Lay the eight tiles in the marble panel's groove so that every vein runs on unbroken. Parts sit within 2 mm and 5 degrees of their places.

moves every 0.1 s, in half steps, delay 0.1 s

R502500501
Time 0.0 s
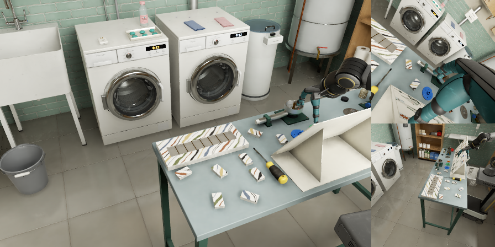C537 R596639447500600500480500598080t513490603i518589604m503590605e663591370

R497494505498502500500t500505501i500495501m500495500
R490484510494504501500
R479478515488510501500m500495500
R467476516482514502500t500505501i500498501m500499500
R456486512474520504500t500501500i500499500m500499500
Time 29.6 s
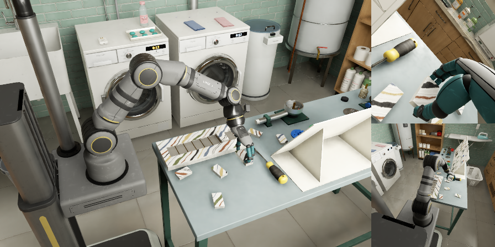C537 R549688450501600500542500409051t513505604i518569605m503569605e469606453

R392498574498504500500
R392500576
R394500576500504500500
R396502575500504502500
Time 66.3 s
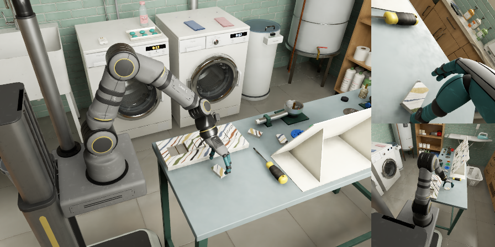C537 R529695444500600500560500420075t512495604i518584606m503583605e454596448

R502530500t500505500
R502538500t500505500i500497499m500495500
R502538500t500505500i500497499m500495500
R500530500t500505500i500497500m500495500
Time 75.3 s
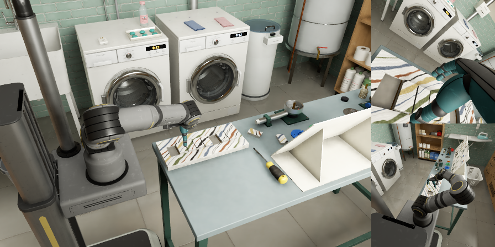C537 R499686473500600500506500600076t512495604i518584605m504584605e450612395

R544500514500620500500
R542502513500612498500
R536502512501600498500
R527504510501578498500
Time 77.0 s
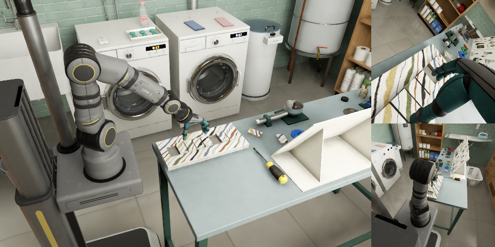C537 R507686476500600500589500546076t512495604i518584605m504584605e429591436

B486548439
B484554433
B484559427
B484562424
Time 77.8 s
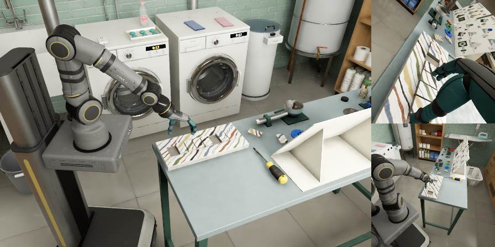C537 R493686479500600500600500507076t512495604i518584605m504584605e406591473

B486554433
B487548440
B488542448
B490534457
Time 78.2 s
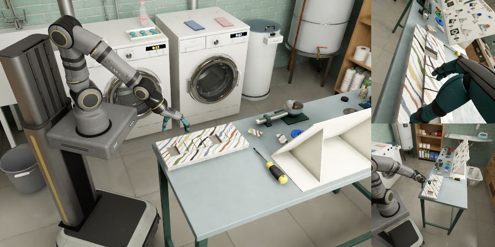C537 R488686483500600500599500486076t512495604i518584605m504584605e401591495

B492526467
B495517478
B497508490
B500505494
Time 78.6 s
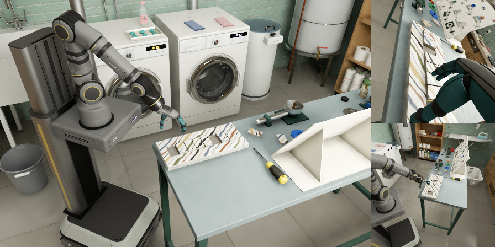C537 R485686485500600500597500476076t513495604i518584605m504584605e400591506

B504510487
B507520475
B510530464
B514538453
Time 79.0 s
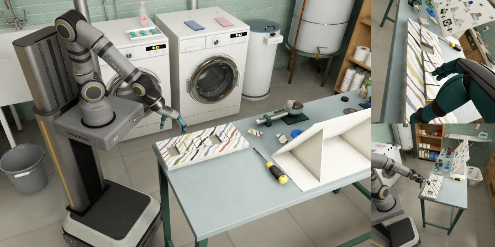C537 R486686484500600500596500472076t512495604i518584605m504584605e402591509

B517545444
B519551436
B521556430
B523560426
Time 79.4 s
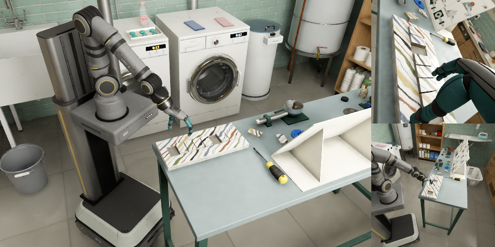C537 R494686482500600500590500456076t512495604i518584605m504584605e415591521

B524562423
B525562421
B525561422
B523559426
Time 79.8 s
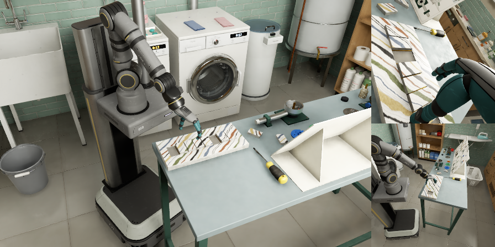C537 R504686478500600500578500437076t512495604i518584605m504584605e436591534

B521556431
B519551437
B517545444
B514537453
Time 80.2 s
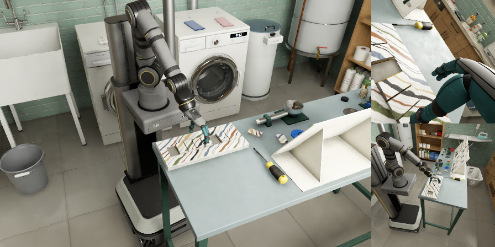C537 R512686472500600500563500422076t512495604i518584605m504584605e457591541

B510529464
B507520475
B504511486
hold
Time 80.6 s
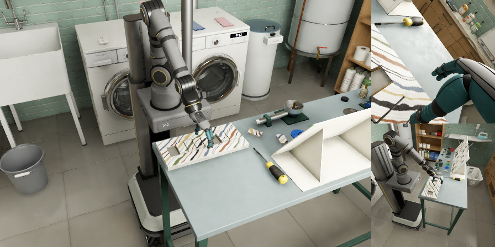C537 R516686468500600500553500415076t513495604i518584605m504584605e468591542

hold
hold
hold
R513502501500502500500
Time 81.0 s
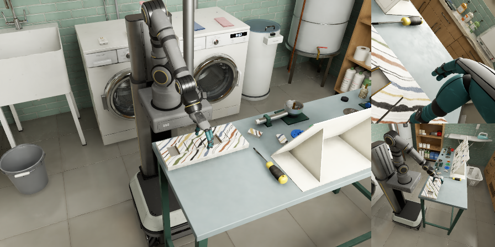C537 R515686468500600500552500415076t512495604i518584605m504584605e469591542

R526502506500504500500
R548504512500508500500
R570506517500510500500
R587508521500512500500
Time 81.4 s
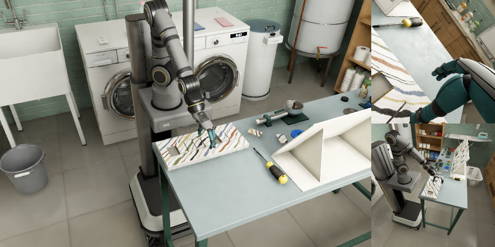C537 R519686468500600500551500414076t512495604i518584605m504584605e472591543

R598508525500514500500
R609510528500516498500
R618510530500518498500
R624510531500518498500
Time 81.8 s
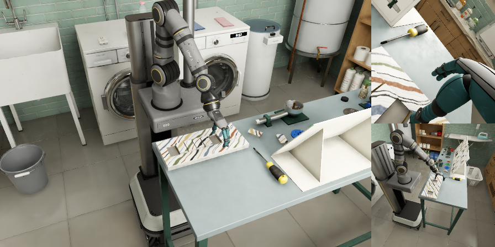C537 R534688472499600500545501410076t513495604i518584605m504584605e481591541

R628508530500520498500
R628506532500520498500
R628504532500520498500
R629502534500518498500
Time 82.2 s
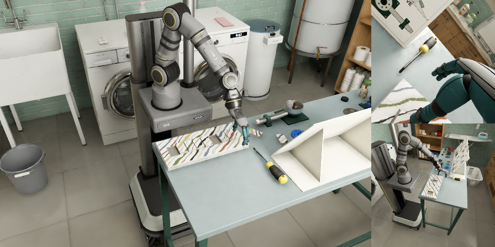C537 R554689477499600500535501406076t513495604i518584605m504584605e492594536

R627500534500518498500
R627500532500518498500
R627500532500518498500
R618500530500518498500
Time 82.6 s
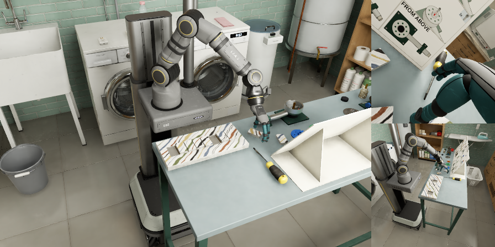C537 R575690483499600500525500403076t513495604i518584605m504584605e505599532

R607500529500516498500
R585508523500512498500
R564520518500508498500
R541528509500506498500
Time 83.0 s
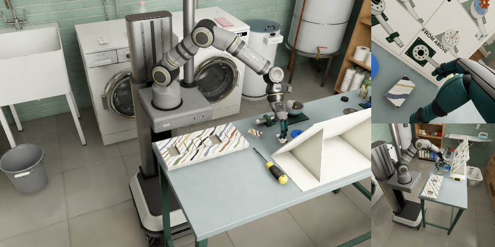C537 R593690487500600500515500401076t513495604i518584605m504584605e518608531

R522526505
R508518500
R500510500500500500500
hold
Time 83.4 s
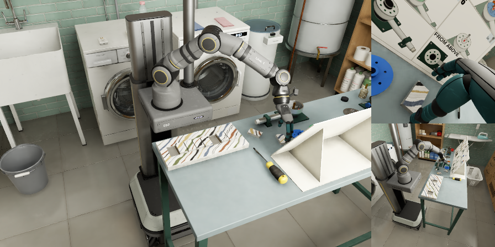C537 R598694489500600500513500401076t513495604i518584605m504584605e523613531

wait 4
R498498499
R497498497
hold
hold
hold
R498514499t500504500i500497500m500496500
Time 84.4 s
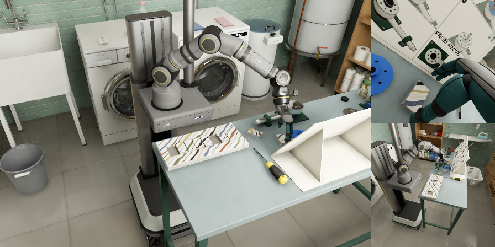C537 R598695488500600500513500401076t513495604i518584605m504584605e523613530

R498528499t500506500i500495500m500495500
R498538500i500495500m500495500
R498538500t500505500i500495500m500495500
R498530500t500505500i500495500m500495500
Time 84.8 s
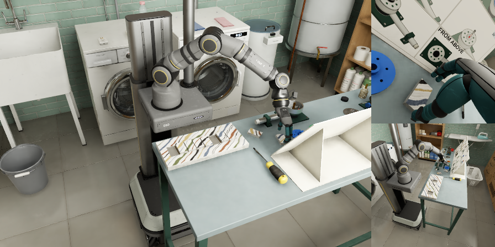C537 R598698488500600500513500401066t513500604i518579605m504579605e524615530

R498520499t500505500i500495500m500495500
Rt500505500i500495500m500495500
Rt500505500i500495500m500495500
Rt500505500i500495500m500495500
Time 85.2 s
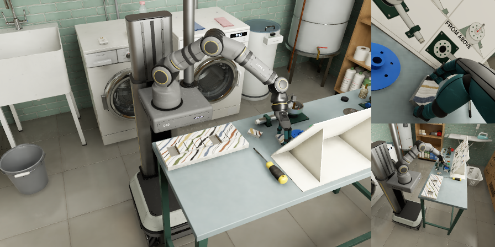C537 R598702489500600500513500401055t513505604i518573605m504574605e526616530

Rt500501500i500499500m499500500
Rt500506500i500497500m500499500
Rt500510500i500495500m500498500
Rt500512500i500493500m500497500
Rm500496500
Rt501512499i499492499m500495499
hold
R500492498
R498476499
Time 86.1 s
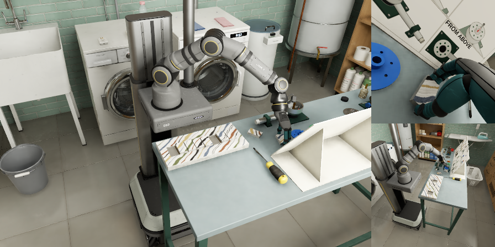C537 R598702489500600500513500401051t513507605i518571605m503571605e526616530

R494458499500492500500
R485442499500482500500
R473434498500464500500
R458432497500444500500
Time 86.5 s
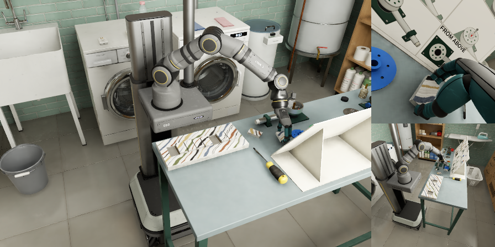C537 R597697488500600500516500401051t513507604i517571605m503571605e523613530

R443446495500424500500
R427466494500404500500
R423484495502396500500
R425494497502400500500
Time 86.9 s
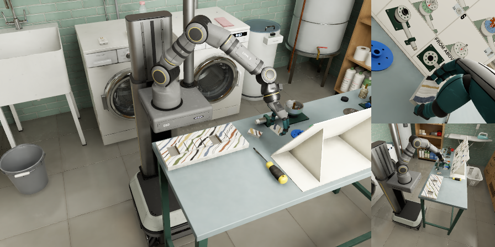C537 R590688488500600500552500414051t513507604i517571605m503571605e509602530

R431498495500408500500t499512499i500493500
R437498492500414500500e408498429
R439498492500414498500e402514414
R439494492501412498500e395532403
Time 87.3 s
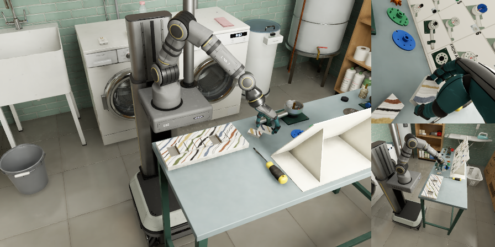C537 R578688488498600500588502453051t512507604i517571605m503571605e494598523

R435492493501404498500e382556390
R426490492503394495500e379580384
R420488492503386495500e386598391
R415488489503380495500e410602406
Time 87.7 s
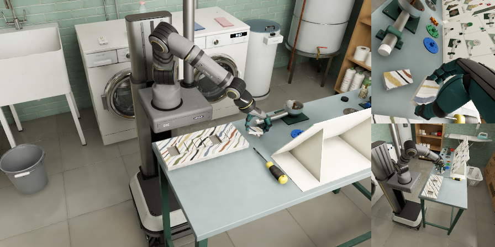C537 R567689487497600499600503503051t512507604i518571605m503572605e477605507

R411492490503378497500
R411496490504378499500
R410498492504378501500
R410498492502378501500
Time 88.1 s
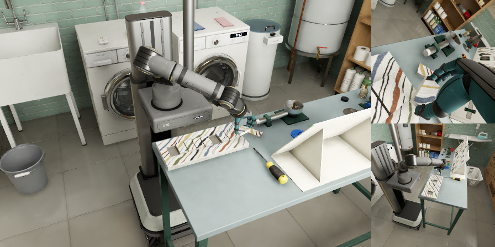C537 R554688486500600498577501564051t512507604i518571605m503572605e465619494

R410498492502378501500t502512500
R412500492502378501500
R418504492503386503500
R427508494503398503500
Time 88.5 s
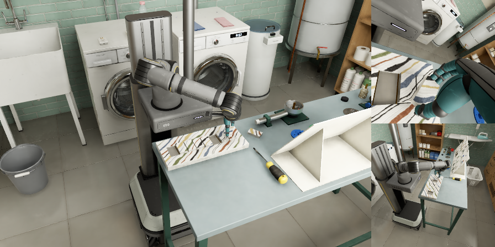C537 R539688485501600498520502598051t512507605i518571605m503571605e466627489

R441518495503420503500
R456528498501440504500e506520490
R473530498500462502500
R485526499
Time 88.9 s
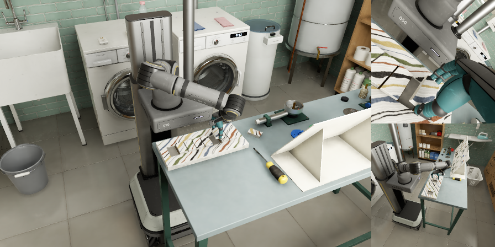C537 R529690484501600499471501596051t513507605i518571605m503571605e468629487

R494516499t500512499
hold
hold
hold
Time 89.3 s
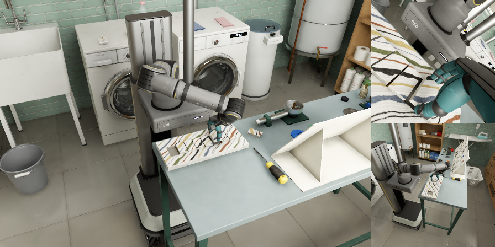C537 R528694484501600499463501593051t513507605i518571605m503572605e468631487

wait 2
R498506499499500494500
R496512499495498489500
R496516501495498487500
R498514500
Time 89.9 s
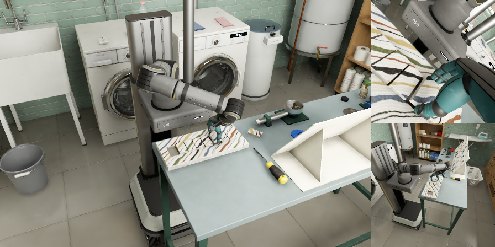C537 R528695484503600499463502593051t513507605i518571605m503572605e467632487

R500510500499500496500
R500506500
R498504500
R496502501
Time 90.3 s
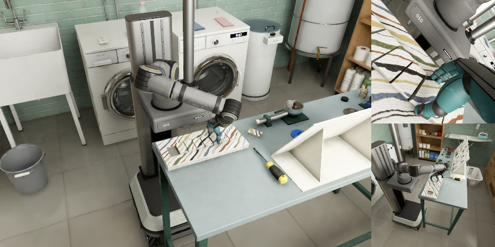C537 R528697484506600497462505592051t513507605i518571605m503572605e465632487

R498502500501500506500
R500502500503500512500t499511499
R502500500503500512500
hold
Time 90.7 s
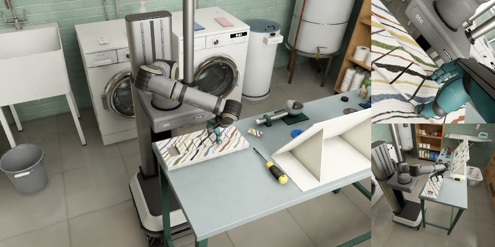C537 R527697484504600498462504592051t512507605i518571605m503571605e466632486

R500500500501500504500
hold
hold
hold
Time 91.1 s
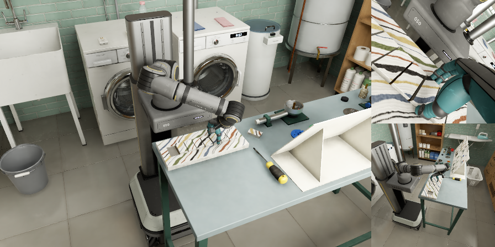C537 R527697484500600499462501593051t512507605i518571605m503572605e468633486

hold
hold
R500500500
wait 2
Rt501506500i500497500m500498500
Rt500501500i500501500m499500500
Rt500499500m500501500
Rt500498500i500502500m500502500
Rt500498500i500502500m500503500
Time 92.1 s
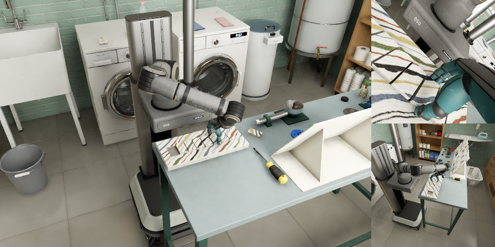C537 R527697484500600499462501593054t512506605i518572605m503572605e468633486

Rt500497500i500503500m500504500
Rt500496500i500505500m500506500
Ri500504500m500506500
Rt501498500
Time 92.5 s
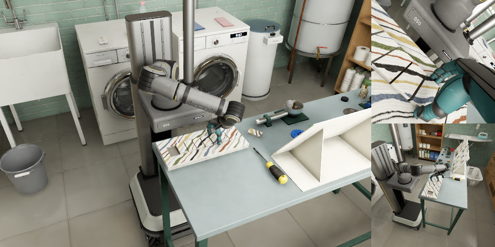C537 R527697484500600499462501593060t512503605i518575605m503575605e468633486

Rm500503501
hold
Rm501502501
Rm501501500
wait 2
R498488500t500494500i500506500m500507500
R500472500500502500500m500508500
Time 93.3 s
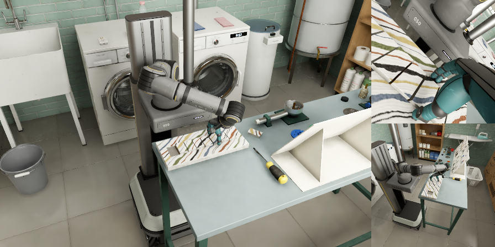C537 R527697484500600499462501593065t513501605i518578605m504579605e468633486

R507458503500512500500m500505500
R515454505500526500500m499500500
R529464510500550500500m500498500
R542480513502572500500
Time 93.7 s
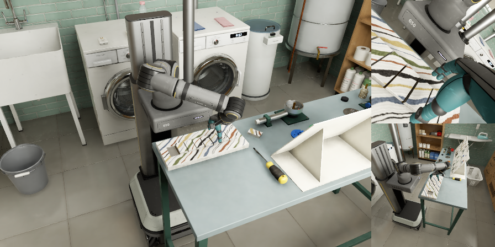C537 R528692485500600499467501594077t512495605i518584605m504586605e468630487

R557492518502596500500m500499500
R569496521502614500500e469482515
R575498524500626498500
R578498525501630498500
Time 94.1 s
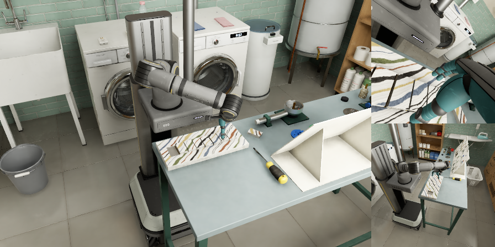C537 R537690487499600499514501599076t512495605i518584605m503584605e465627489

R578498527501632498500
R578498527501632498500
R578500527501632498500
R578500525499632496500
